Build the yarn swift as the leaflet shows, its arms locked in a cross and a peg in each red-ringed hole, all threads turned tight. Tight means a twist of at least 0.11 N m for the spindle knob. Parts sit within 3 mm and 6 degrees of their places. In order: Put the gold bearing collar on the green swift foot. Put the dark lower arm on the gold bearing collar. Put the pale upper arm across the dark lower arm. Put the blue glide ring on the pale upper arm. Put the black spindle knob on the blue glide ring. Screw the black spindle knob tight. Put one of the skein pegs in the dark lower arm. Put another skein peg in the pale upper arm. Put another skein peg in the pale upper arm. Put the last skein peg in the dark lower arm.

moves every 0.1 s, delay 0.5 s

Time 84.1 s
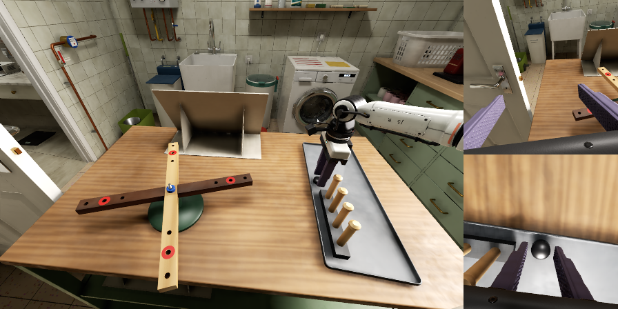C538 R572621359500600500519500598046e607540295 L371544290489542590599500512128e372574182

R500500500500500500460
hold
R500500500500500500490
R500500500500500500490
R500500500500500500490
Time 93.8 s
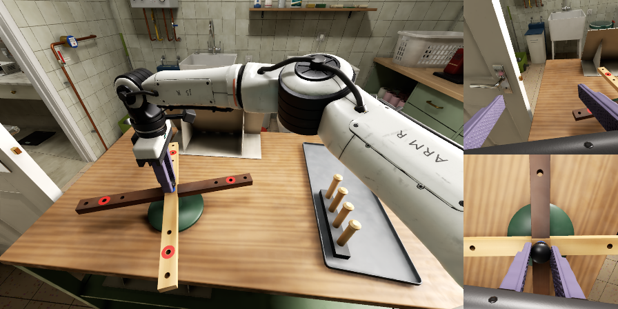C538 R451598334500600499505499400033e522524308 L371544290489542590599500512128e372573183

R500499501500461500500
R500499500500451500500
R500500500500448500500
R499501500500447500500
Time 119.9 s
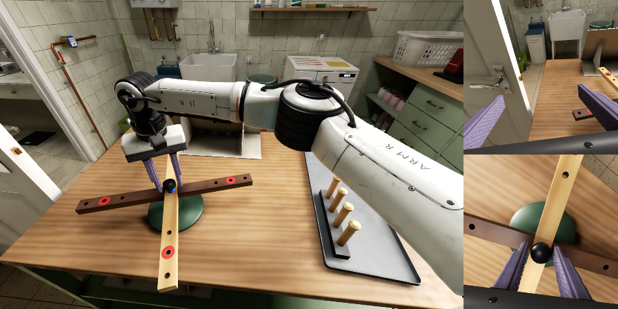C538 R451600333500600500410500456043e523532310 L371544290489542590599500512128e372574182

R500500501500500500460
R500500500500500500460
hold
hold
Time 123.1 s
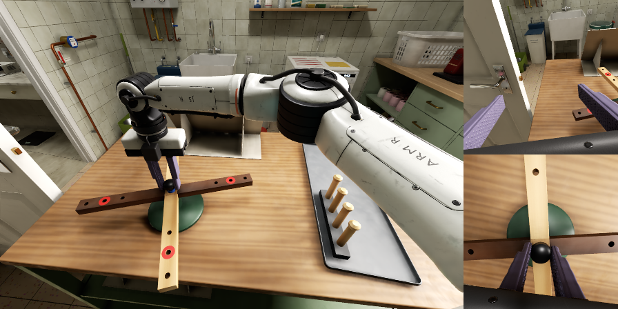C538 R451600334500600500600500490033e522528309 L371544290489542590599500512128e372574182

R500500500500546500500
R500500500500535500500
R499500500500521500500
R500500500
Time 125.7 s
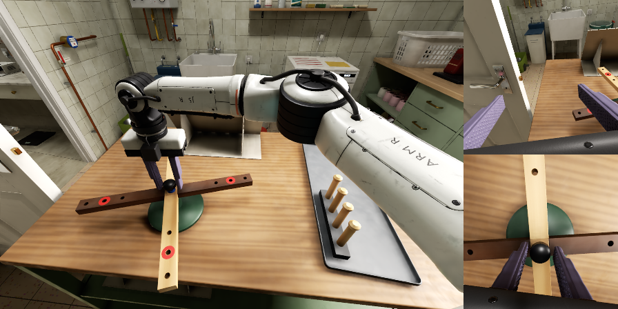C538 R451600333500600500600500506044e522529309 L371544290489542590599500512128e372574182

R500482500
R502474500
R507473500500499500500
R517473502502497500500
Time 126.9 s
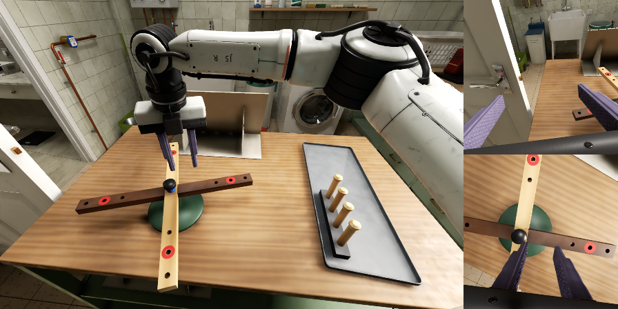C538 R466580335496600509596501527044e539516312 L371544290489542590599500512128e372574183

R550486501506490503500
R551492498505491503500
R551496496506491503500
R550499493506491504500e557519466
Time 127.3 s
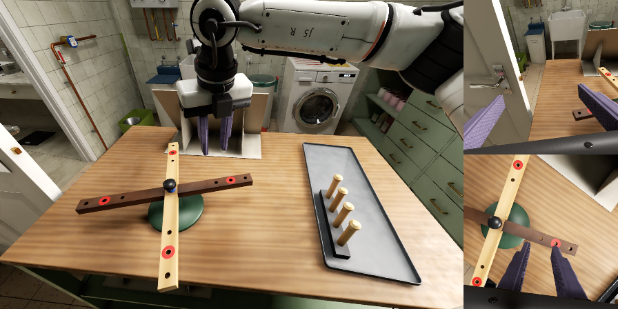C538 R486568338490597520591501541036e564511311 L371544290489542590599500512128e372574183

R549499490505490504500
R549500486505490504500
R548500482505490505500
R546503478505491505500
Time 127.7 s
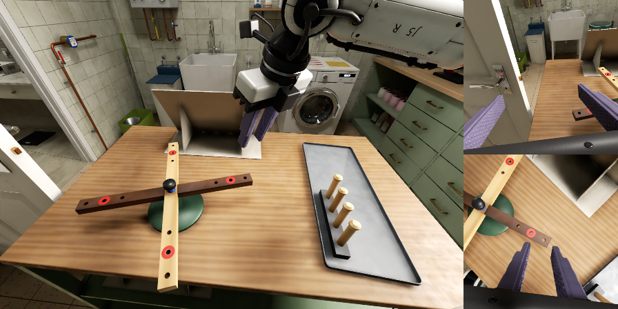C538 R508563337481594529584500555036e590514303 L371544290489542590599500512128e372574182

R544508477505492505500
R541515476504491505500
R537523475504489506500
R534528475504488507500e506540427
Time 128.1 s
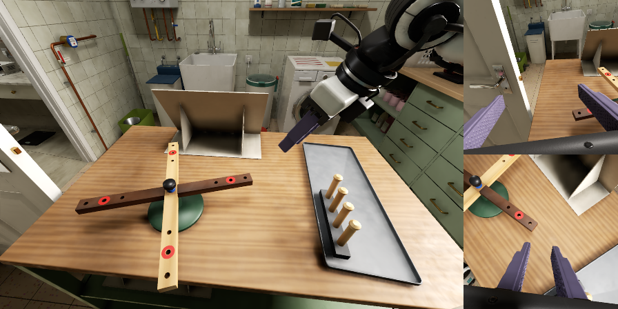C538 R530562332469589534574500567036e614525285 L371544290489542590599500512128e372573182

R532531475504489507500e496538432
R530533476503490507500e489533439
R530534476503490507500e484529446
R531533476504490506500e481525454
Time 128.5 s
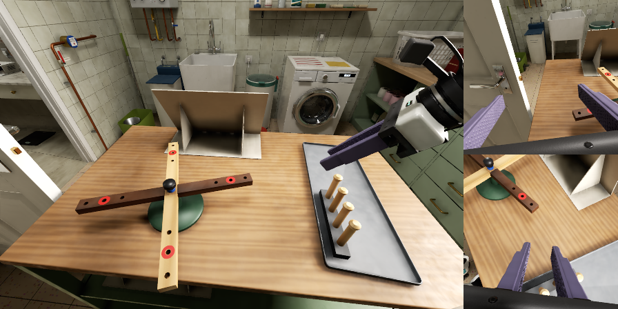C538 R547565323459584536566500575036e629541257 L371544290489542590599500512128e372573183

R531533476504490506500e481520463
R526532478503490506500e484516474
R518531482503492505500e490504482
R506527491502494503500e499491489
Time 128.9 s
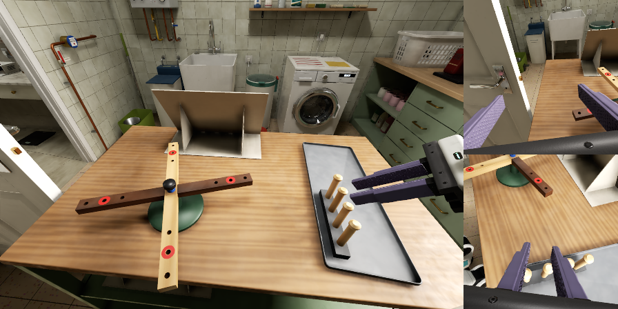C538 R563581311442574533551502586036e628558226 L371544290489542590599500512128e372574183

R492521500e505486497
R487514504e506487502
R492506502
hold
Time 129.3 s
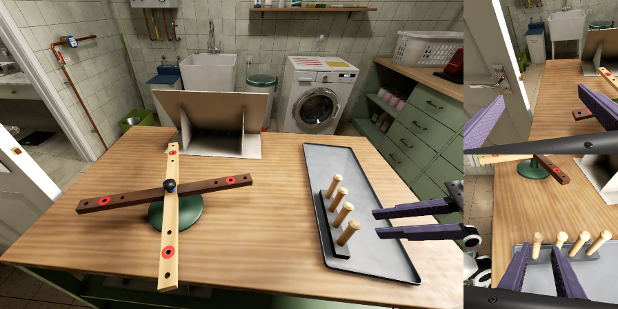C538 R575595301430566528538501592036e619568209 L371544290489542590599500512128e372574183

hold
hold
R492507505e505493505
R484513508e508488509
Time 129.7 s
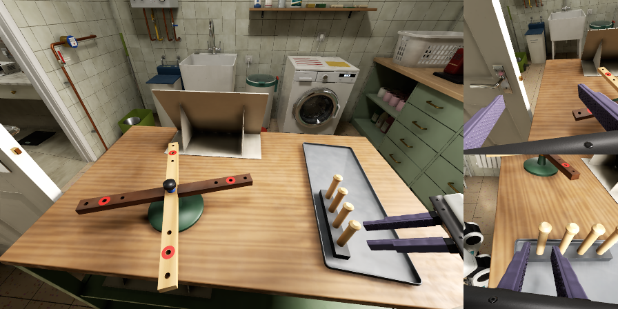C538 R572603300428564526534500594036e620564207 L371544290489542590599500512128e372574182

R480515508e507492510
R481514507e505497510
R485512506e503501508
R490508504e501503505
R495504502e501501502
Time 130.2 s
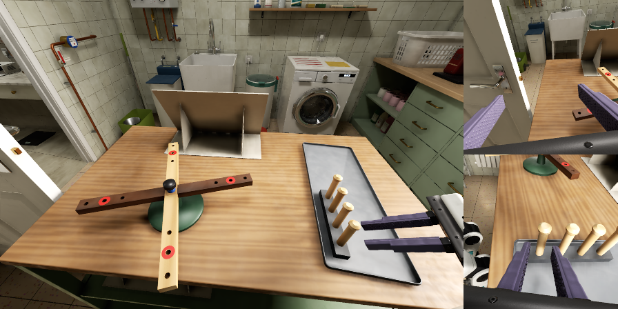C538 R571604301428564526535500594036e621562208 L372544290489542590599500512128e372574183

hold
hold
R500500500500500500464
hold
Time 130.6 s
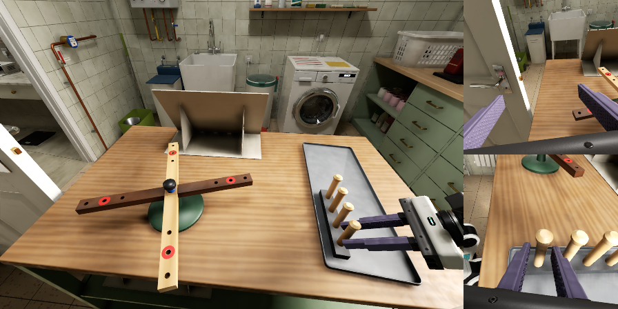C538 R564610304428564526534500594036e624560213 L371544290489542590599500512128e372574183

hold
hold
hold
hold
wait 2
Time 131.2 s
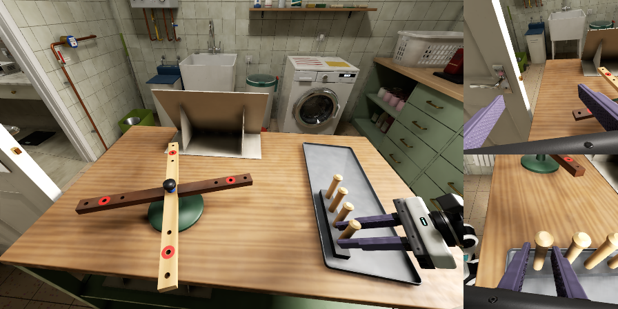C538 R562612305428564526535500594036e624560214 L371544290489542590599500512128e372574183

R500487500
R499475501
R494471503
R487473505e503498508
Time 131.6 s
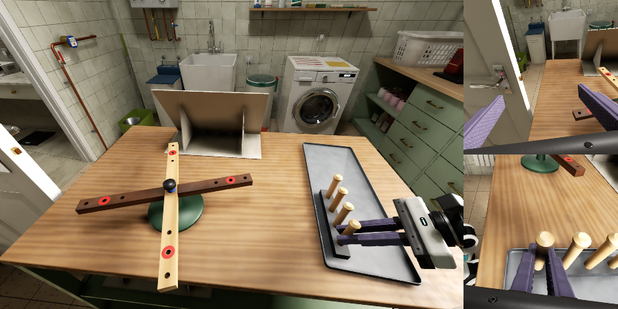C538 R562612305428564526535500594016e624560214 L371544290489542590599500512128e372574183

R475474511e507497519
R463475517e511492533
R457476519e512488541
R456475520e509485548
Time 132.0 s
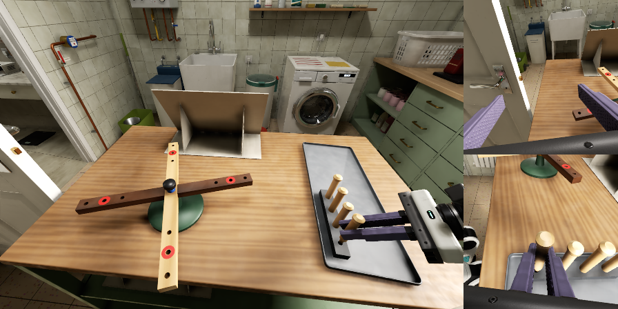C538 R561605305428565527535500594016e624558213 L371544290489542590599500512128e372574183

R456474520501501500500e505482553
R456475520e501479555
R455476520e496477557
R454478520
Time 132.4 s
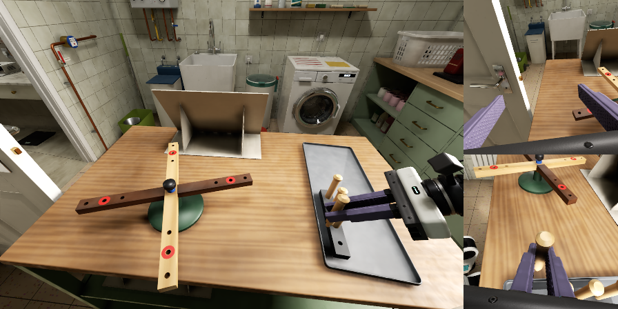C538 R548593311428565526534501594016e628556223 L371544290489542590599500512128e372574182

R452481520
R450486519
R449491518
R449495517
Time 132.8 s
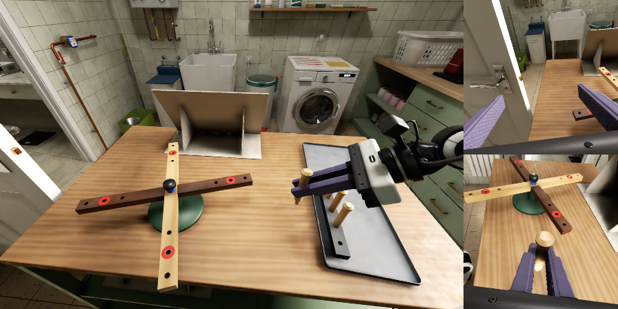C538 R529583319429565526535500594016e630548246 L371544290489542590599500512128e372574183

R448498515e461475547
R447499513501501501500
R446499510
R446500506
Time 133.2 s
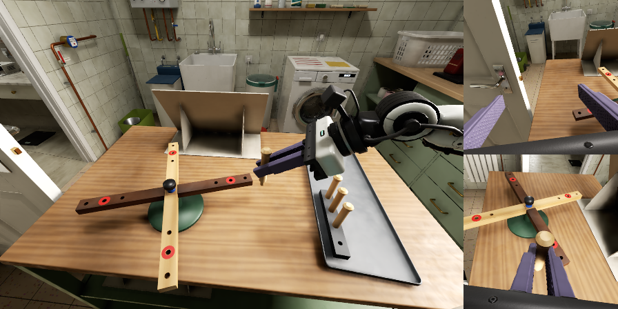C538 R507575328429565526535500594016e624536272 L371544290489542590599500512128e372574182

R446500504
R446501502e448489525
R446501500e446492521
R446502498e447496517
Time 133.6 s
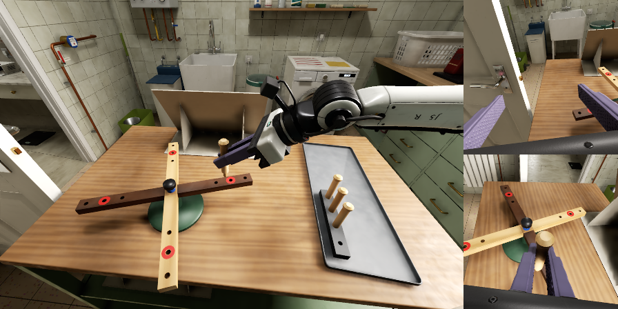C538 R487574333428565526535500594016e607525293 L371544290489542590599500512128e372573182

R446504496e446499513
R447505495
R447506494501501500500
R447508493
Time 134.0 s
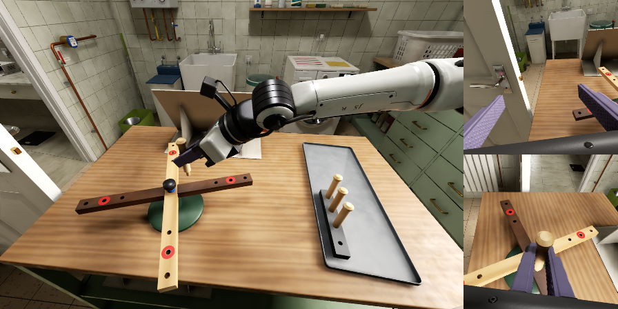C538 R459575334428565526535500594016e585520307 L371544290489542590599500512128e372573182

R447508493e446508498
R447508493e447506493
R448508493e450509490
R452509494e454513488
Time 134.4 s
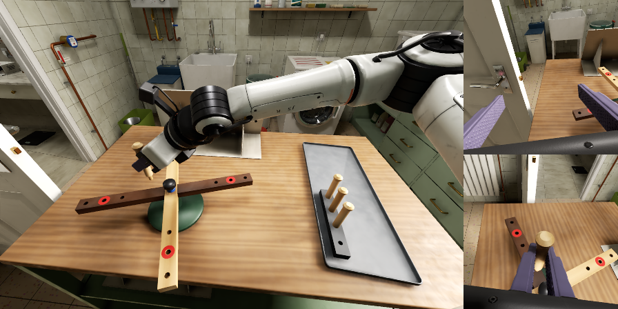C538 R436576331428565526535501594016e561519313 L371544290489542590599500512128e372573183

R468515497e469514491
R486521500e485514496
R497515503e495508499
hold
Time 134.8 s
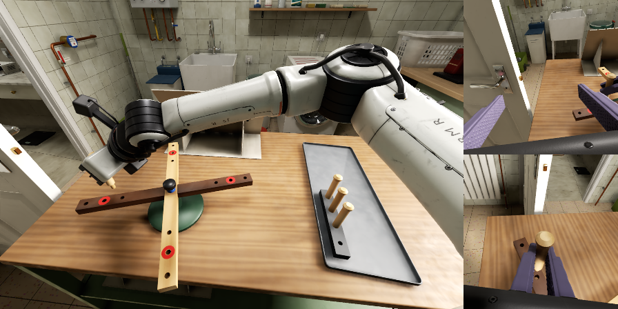C538 R412580327429565527535500594016e537522313 L371544290489542590599500512128e372573183

hold
hold
R508504501501500501500
R515507501
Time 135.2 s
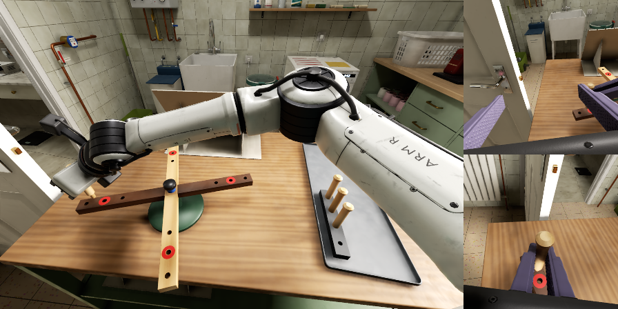C538 R400587325429565527536500593016e522527309 L372544290489542590599500512128e372574182

R513508501
R506509500500500500500
R501510500
R500509500
R500509500
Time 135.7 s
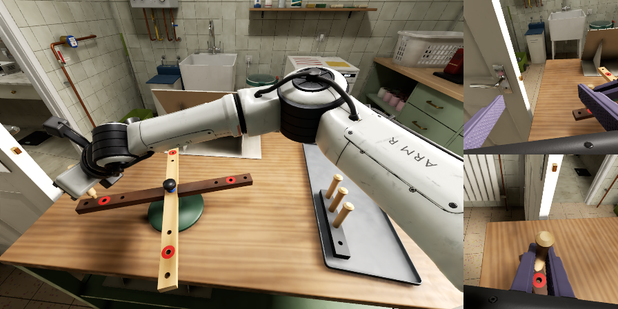C538 R400587325428564527536500593016e523528309 L371544290489542590599500512128e372573183

R500509500
R500505500
hold
hold
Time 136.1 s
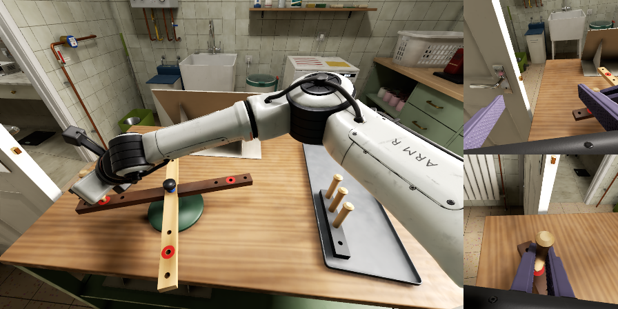C538 R405592326428563528536499593016e526530311 L371544290489542590599500512128e372573183

R500500500500500500518
hold
hold
hold
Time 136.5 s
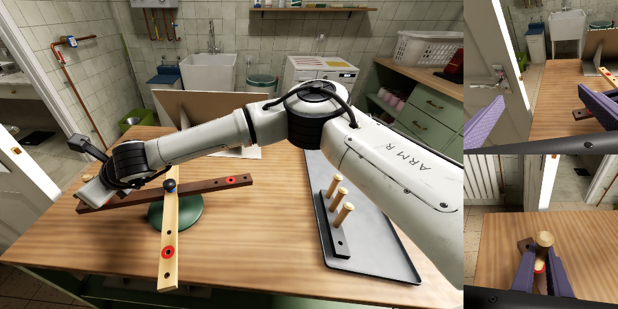C538 R405595326428563528536499593016e526533311 L371544290489542590599500512128e372573183

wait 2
R506497498
R515491495
R522487493
R524486492e522486505
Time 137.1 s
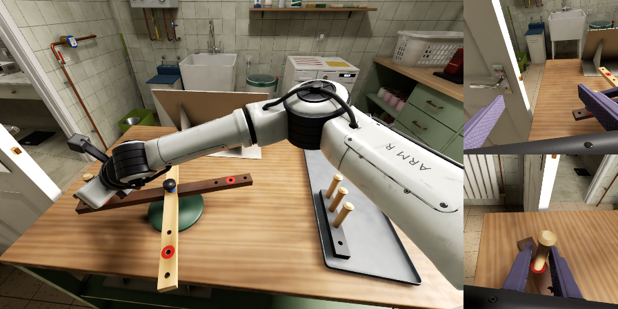C538 R405595326428563528536499593034e526533311 L371544290489542590599500512128e372573183

R526488493e523485504
R530492497
R536496502
R544498506499500499500
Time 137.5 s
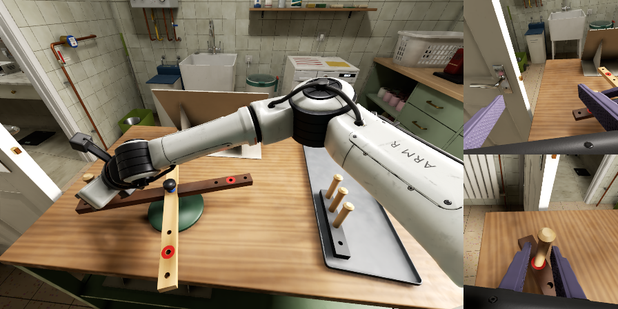C538 R408593324428563528536499593034e529531312 L371544290489542590599500512128e372573183

R550500508e549494501
R552500509e550493497
R552501510e551494493
R552501510499500498500
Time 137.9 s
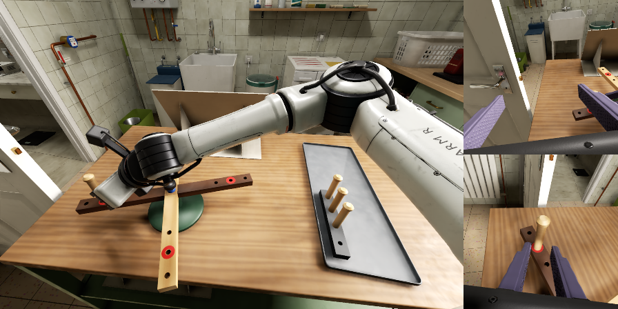C538 R420589322428563528536499593034e541527314 L371544290489542590599500512128e372574183

R552501509
R552501508e550496482
R552501507500499499500e549493477
R552501506
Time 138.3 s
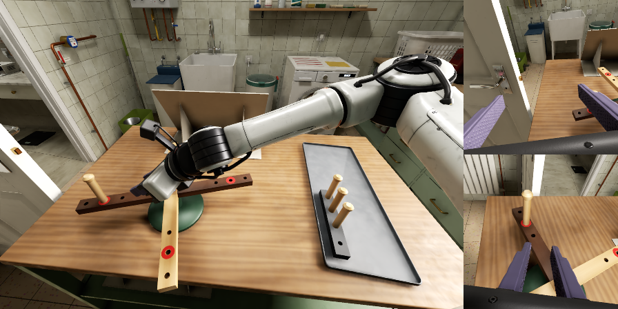C538 R441588325428564528536500593034e561525315 L371544290489542590599500512128e372574183

R553501505499500498500
R553501503
R553501501e545518462
R553501500
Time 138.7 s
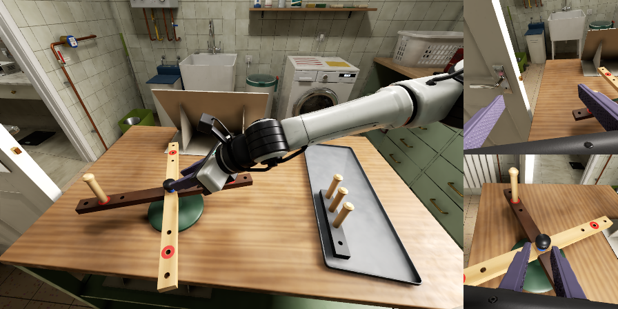C538 R464588329429565528536500593034e584523308 L371544290489542590599500512128e372574183

R553502497499499499500
R552501495499499498500
R552500494
R553500492
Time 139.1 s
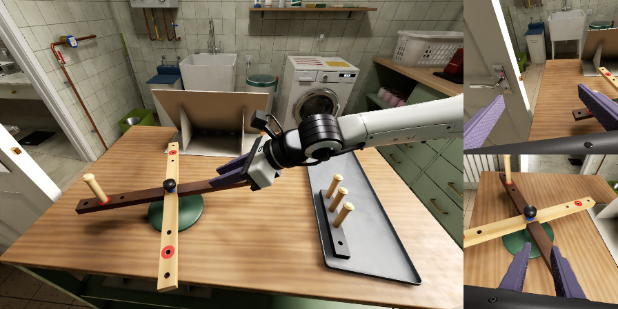C538 R487588331430566527536499593034e605524295 L371544290489542590599500512128e372574183

R553501490499500499500
R552501489e509531450
R551501488
R551501486499499499500
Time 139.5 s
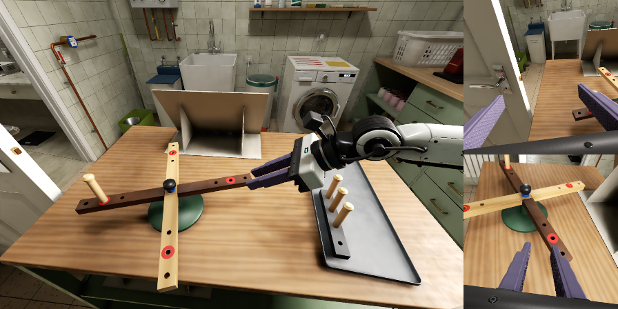C538 R510588330430566527535500594034e622535274 L371544290489542590599500512128e372574183

R552502485
R552501485e495517464
R551501485499500498500e494515470
R551501485e493513475
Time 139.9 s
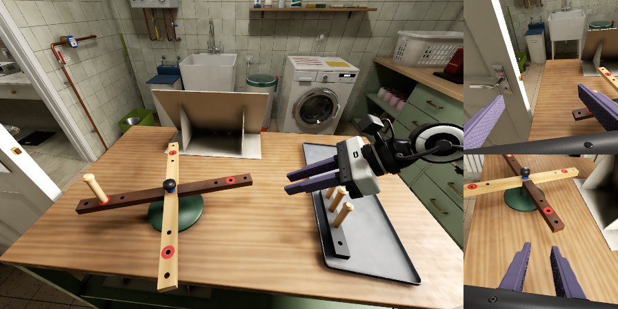C538 R533588325431567527536499593034e630548251 L371544290489542590599500512128e372574183

R551503485e493510479
R550508486499499499500e495505483
R535518490e496504488
R512531497e497504493
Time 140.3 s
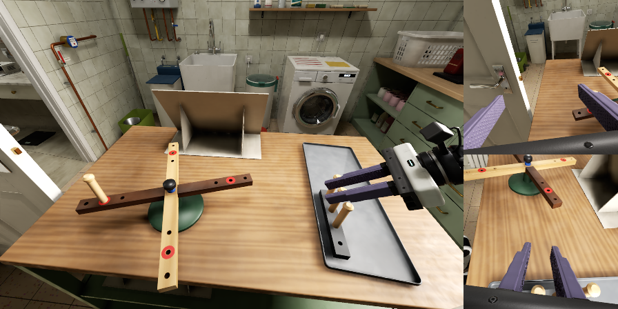C538 R556588318431567526535500594034e629558232 L371544290489542590599500512128e372574183

R495534503e499503499
R485525506e501500504
R486514505e501500505
R493505503
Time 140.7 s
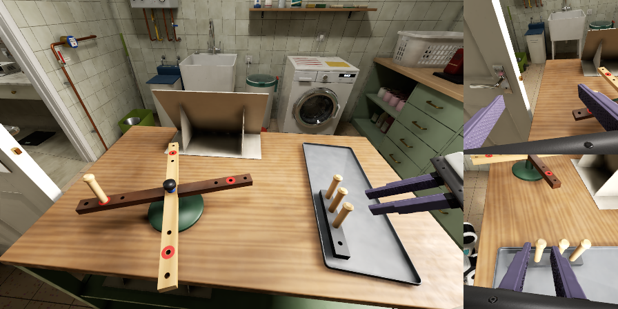C538 R575589313432568526535499594034e625563222 L371544290489542590599500512128e372574183

hold
R500500500
hold
hold
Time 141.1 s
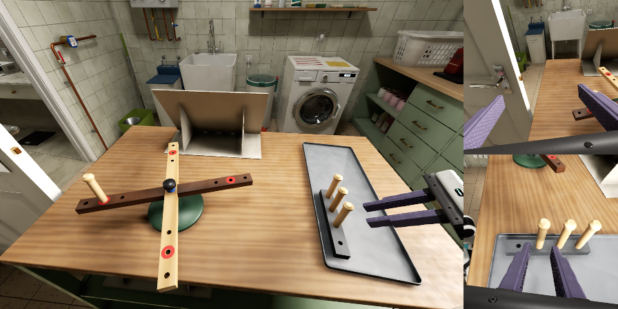C538 R577602312432569525535500594034e625564221 L371544290489542590599500512128e372573183

R491507503
R482513506
R479515507
R481514507
R485512506e501502508
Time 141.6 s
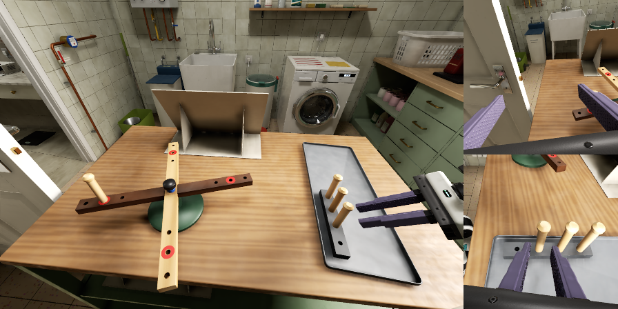C538 R575603313432569525535500594034e625564221 L371544290489542590599500512128e372573183

R489508504e500502506
R494504502e500501503
hold
hold
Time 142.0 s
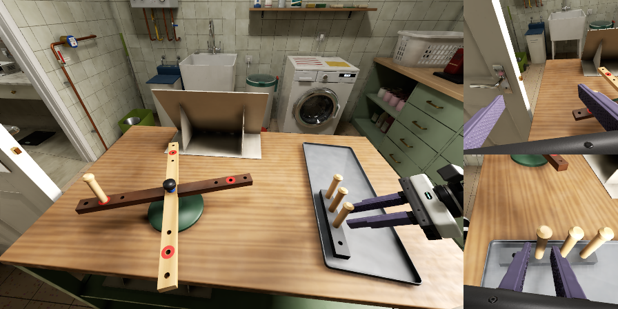C538 R570607314432569525535500594034e626563224 L371544290489542590599500512128e372573183

R501500500500500499466
hold
R500500500500500500500
hold
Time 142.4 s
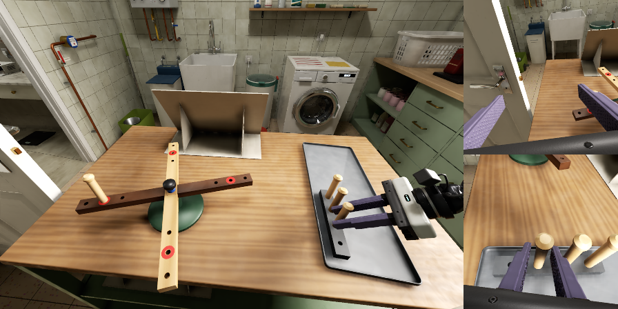C538 R564612317432569525535500594034e626564227 L371544290489542590599500512128e372574183

hold
hold
hold
hold
